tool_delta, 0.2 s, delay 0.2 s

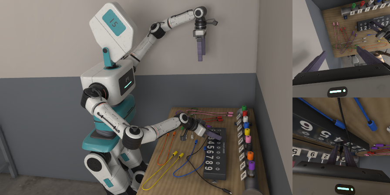R 300 804 1274, 76 60 23, -29 0 96, 27. L 292 442 1616, 0 100 0, -31 0 -95, 128. Base. Camera 1659, -4 39 92, 99 11 0

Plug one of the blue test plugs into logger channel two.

R504501474 L500500500 B500500500
